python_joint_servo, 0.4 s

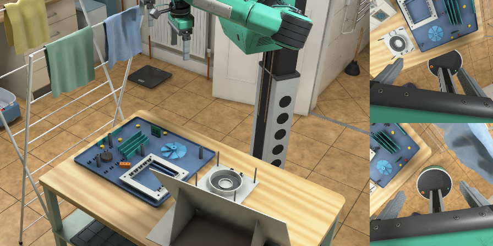R joints 109 25 -86 105 -71 97 -99, 499 -39 1297, 0 0 -100, 0 -100 0, 110. L joints 129 61 -108 113 114 -99 51, 486 317 1323, 0 0 -100, 0 -100 0, 110. Torso joints 779. Base. Camera 965 1652 2018, -29 -77 -58, -94 35 1
right.servo_j([1.894, 0.434, -1.507, 1.827, -1.236, 1.685, -1.720])
right.gripper.move(0.110)
left.servo_j([2.258, 1.056, -1.877, 1.969, 1.990, -1.720, 0.894])
left.gripper.move(0.110)
torso.move(0.779)
base.move(0.000, 0.000, 0.000)

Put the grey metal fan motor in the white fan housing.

right.servo_j([1.894, 0.436, -1.507, 1.828, -1.236, 1.686, -1.720])
left.servo_j([2.259, 1.054, -1.876, 1.970, 1.990, -1.719, 0.896])
base.move(-0.022, 0.060, -0.198)
